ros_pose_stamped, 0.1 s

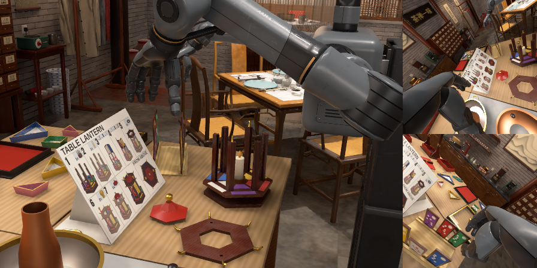R 637 -407 324, -1 0 -100, 95 31 -1, 27, tips 17 25 123, 26 69 124, 6 69 124, -13 40 67. L 388 447 473, -1 1 -100, -76 65 1, 96, tips 17 13 122, 29 -105 124, 6 -107 124, -18 -107 121. Base. Camera 80 1247 712, 25 -91 -33, -96 -28 3
right_pose: {position: {x: 0.6368, y: -0.4070, z: 0.3242}, orientation: {x: -0.585, y: -0.811, z: 0.002, w: 0.003}}
right_gripper: {position: 0.0275}
right_thumb: {thumb_x: 0.0170, thumb_y: 0.0247, thumb_z: 0.1231}
right_index: {index_x: 0.0255, index_y: 0.0688, index_z: 0.1243}
right_middle: {middle_x: 0.0056, middle_y: 0.0686, middle_z: 0.1242}
right_ring: {ring_x: -0.0131, ring_y: 0.0402, ring_z: 0.0666}
left_pose: {position: {x: 0.3882, y: 0.4469, z: 0.4731}, orientation: {x: 0.417, y: -0.909, z: -0.005, w: 0.001}}
left_gripper: {position: 0.0960}
left_thumb: {thumb_x: 0.0169, thumb_y: 0.0129, thumb_z: 0.1219}
left_index: {index_x: 0.0289, index_y: -0.1049, index_z: 0.1239}
left_middle: {middle_x: 0.0056, middle_y: -0.1068, middle_z: 0.1245}
left_ring: {ring_x: -0.0180, ring_y: -0.1070, ring_z: 0.1210}
base: {forward: 0.0000, left: 0.0000, turn_left: 0.000}

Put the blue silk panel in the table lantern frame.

right_pose: {position: {x: 0.6360, y: -0.4068, z: 0.2571}, orientation: {x: -0.585, y: -0.811, z: 0.001, w: 0.002}}
right_gripper: {position: 0.0234}
right_thumb: {thumb_x: 0.0170, thumb_y: 0.0288, thumb_z: 0.1230}
right_index: {index_x: 0.0255, index_y: 0.0668, index_z: 0.1243}
right_middle: {middle_x: 0.0056, middle_y: 0.0656, middle_z: 0.1242}
right_ring: {ring_x: -0.0131, ring_y: 0.0402, ring_z: 0.0656}
left_pose: {position: {x: 0.3885, y: 0.4467, z: 0.4731}, orientation: {x: 0.417, y: -0.909, z: -0.005, w: 0.001}}
left_thumb: {thumb_x: 0.0168, thumb_y: 0.0126, thumb_z: 0.1220}
left_index: {index_x: 0.0291, index_y: -0.1059, index_z: 0.1235}
left_middle: {middle_x: 0.0056, middle_y: -0.1061, middle_z: 0.1251}
